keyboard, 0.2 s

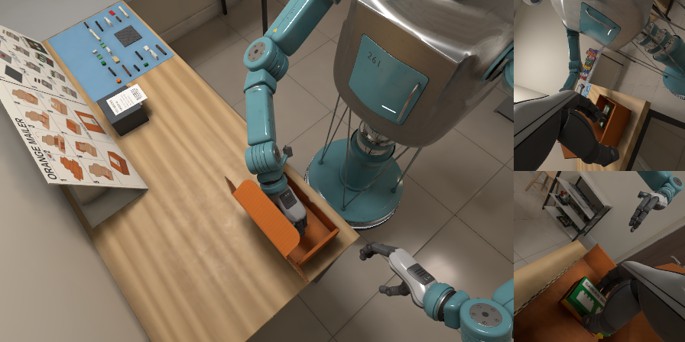R 40 845 271, -8 99 -7, 63 0 -78, 47, tips 15 15 124, 21 76 125, 4 77 125. L 219 739 116, -42 91 6, 36 22 -91, 60, tips 15 -9 124, 21 -84 126, 4 -85 125. Base. Camera 892, -5 89 45, 100 6 0

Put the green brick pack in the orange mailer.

R> x14 thumb 0 -9 2 index 0 7 1 middle 0 4 1
